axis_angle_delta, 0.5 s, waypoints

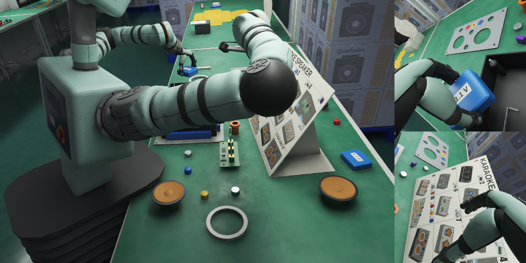R 495 -226 241, 0 0 -100, 94 34 0, 81, tips 13 -10 103, 18 89 104, 3 90 105. L 528 207 149, -1 0 -100, -98 -21 1, 55, tips 13 -6 105, 17 -73 105, 3 -73 105. Base. Camera -117 -788 612, 46 70 -54, 80 -60 -9

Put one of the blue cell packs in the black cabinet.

right position: -0.1 -0.1 0.0; rotation: 0.80 -0.59 0.08 0.1; thumb: 0.0 0.0 0.0; index: 0.0 0.0 0.0
left position: -3.1 -1.8 -1.3; rotation: -0.01 0.00 -1.00 31.0; gripper: 4.0; thumb: 0.1 -2.1 -0.2; index: 0.0 1.4 -0.1; middle: 0.0 0.8 -0.1
base: 0.0 0.0 0.0
